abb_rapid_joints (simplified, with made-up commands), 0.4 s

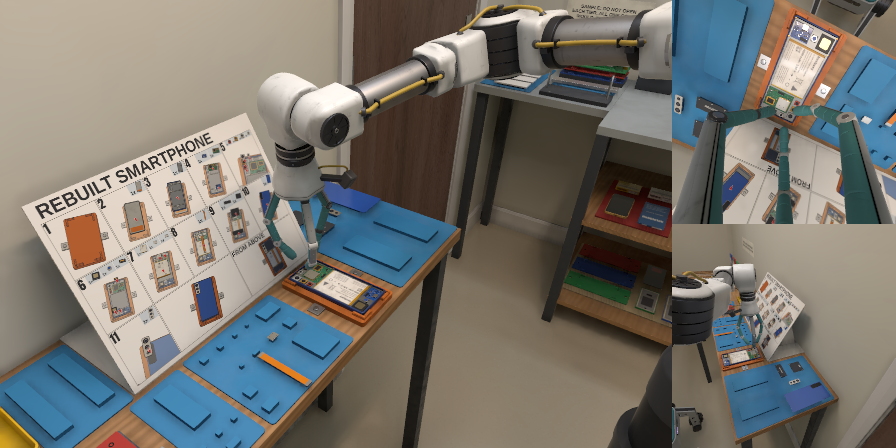R joints 78 27 -94 97 74 -88 -9, 586 -86 64, 2 -12 -99, 16 98 -11, 32, tips 0 -22 200, 20 12 200, -20 11 200. Torso joints 421. Base. Camera 149 524 612, 44 -72 -54, -85 -53 1
MoveAbsJ [78.1,27.3,-94.0,97.4,74.0,-88.1,-9.5], v10, fine, tool0;
g_MoveTo 32.0;
Set_thumb [0.0,-21.9,199.5];
Set_index [19.5,11.7,200.1];
Set_middle [-19.5,11.4,199.7];
Set_torso [420.6];
Set_base [0.0,0.0,0.0];

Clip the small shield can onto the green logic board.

MoveAbsJ [77.2,18.9,-93.8,96.6,75.1,-88.9,-5.6], v300, fine, tool0;
g_MoveTo 8.9;
Set_thumb [0.0,-10.0,197.0];
Set_index [4.9,2.8,196.1];
Set_middle [-5.9,3.5,195.7];
Set_base [0.0,-0.1,0.0];
